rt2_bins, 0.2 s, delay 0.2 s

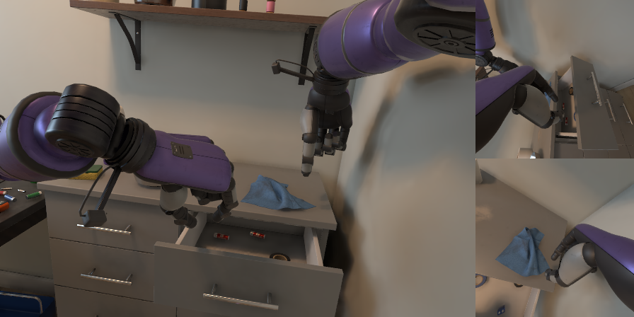R 859 181 285, -18 -12 -98, 82 54 -21, 18, tips 27 49 217, 28 111 218, 10 76 127, -17 70 113, -37 69 102. L 494 156 226, 38 39 -84, -89 40 -22, 17, tips 27 -50 216, 28 -110 218, 10 -76 126, -17 -70 113, -37 -69 102. Camera 152 -371 553, 60 75 -29, 79 -60 8

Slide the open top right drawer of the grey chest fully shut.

0 128 128 128 128 128 128 220 128 128 128 128 128 128 128 128 128 128 128 128 128 128 128 125 121 92 133 124 126 221 128 128 128 128 128 128 128 127 127 128 128 127 128 128 126
